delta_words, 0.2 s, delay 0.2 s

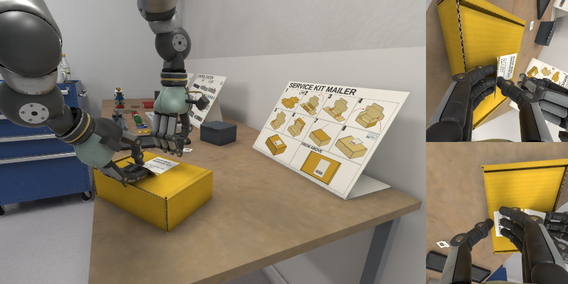R -86 188 539, 0 100 0, -53 0 -85, 10, tips 0 -15 145, 23 13 147, 0 13 146, -23 13 146. L -164 211 479, 40 68 62, 36 -73 57, 0, tips 0 6 143, 23 -11 147, 0 -7 143, -23 -12 147. Base. Camera 310, 1 31 95, 100 -3 0

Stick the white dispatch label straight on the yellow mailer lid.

R left 26 down 33 away 13 tipright 1 open 1t500500500i500500499m500500500r500500500 L left 1 up 1 near 1t500485491i500500500m500518491r500500500 B500500500
